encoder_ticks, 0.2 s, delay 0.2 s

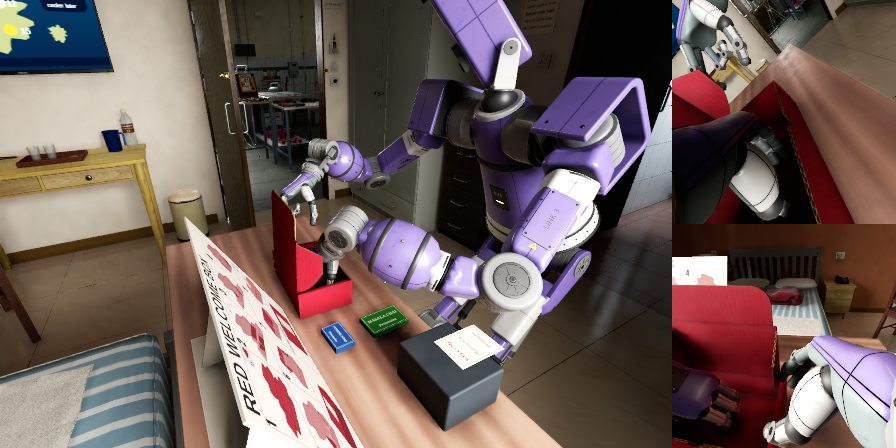R joints 47 47 -7 120 56 -70 49, 519 -203 884, 7 55 -83, 99 -13 0, 51, tips 15 13 124, 24 79 126, 6 80 125, -10 40 66. L joints 78 15 -53 88 60 -70 -36, 525 -62 778, 14 0 -99, -9 100 -1, 51, tips 15 -14 124, 21 -80 125, 4 -80 125, -12 -81 122. Torso joints 350. Base. Camera 762 561 1254, -37 -82 -43, -91 42 -2
2581,2582,1971,3417,2681,1247,2607,51,15,13,124,24,79,126,6,80,125,-10,40,66,2936,2222,1450,3050,2735,1250,1635,51,15,-14,124,21,-80,125,4,-80,125,-12,-81,122,350,0,0,2048

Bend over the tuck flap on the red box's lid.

2547,2673,2027,3360,2888,1261,2356,51,15,14,125,24,80,125,6,80,125,-10,40,66,2927,2225,1448,3037,2736,1259,1620,54,15,-11,125,21,-79,126,4,-80,125,-12,-81,122,349,0,0,2048
